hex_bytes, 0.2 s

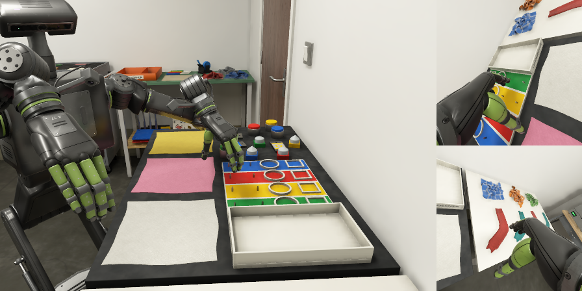R -220 264 439, 0 100 0, 77 0 -64, 96, tips 15 -12 123, 21 106 124, 4 106 125, -13 107 122, -28 104 102. L -3 380 794, 0 100 0, -77 0 64, 96, tips 15 12 123, 24 -105 124, 6 -106 125, -10 -40 70, -21 -38 62. Base. Camera 494, -1 38 92, 100 2 0

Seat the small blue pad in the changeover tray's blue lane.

80080080080080080000080080080080080080080080080080080080080080080076F8298027F88007AA2B980077D8068008A78077FF8848008027FA7E97FE7F67E9800800800
